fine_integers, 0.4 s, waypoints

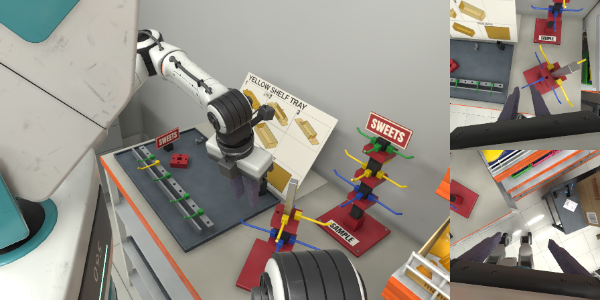R 334 -134 276, 0 0 -100, -17 -98 0, 128. L 402 281 238, 23 19 -95, 65 -76 1, 30. Base. Camera 239 -263 763, 16 80 -58, 99 -17 4
33397,-13353,27625,-31265,2747,-9,12800,40197,28125,23786,-28237,-10451,-4351,2987,0,0,0

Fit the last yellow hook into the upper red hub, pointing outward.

33426,-13347,27622,-31280,2747,-22,12800,34616,41357,19576,-28370,-9931,-4519,2987,-11,-7,2
